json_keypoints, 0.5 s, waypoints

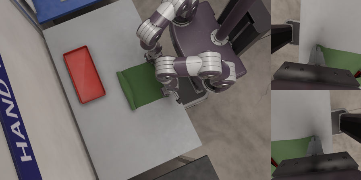R 241 -108 14, 0 0 -100, -100 1 0, 2. L 241 111 14, 0 1 -100, 100 0 0, 2. Base. Camera 522 322 1462, -8 -21 -98, -92 40 -1
{"right": {"points": [240.3, -108.4, 134.2, 251.7, -108.3, 14.2, 229.7, -108.2, 14.2]}, "left": {"points": [241.7, 110.0, 134.3, 252.3, 110.6, 14.3, 230.1, 110.6, 14.4]}, "base": [0.0, 0.0, 0.000]}

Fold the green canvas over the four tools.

{"right": {"points": [280.3, -110.1, 222.3, 290.7, -110.0, 102.4, 270.7, -109.8, 102.3]}, "left": {"points": [279.4, 108.9, 219.7, 291.5, 109.5, 99.7, 266.7, 109.6, 99.8]}}
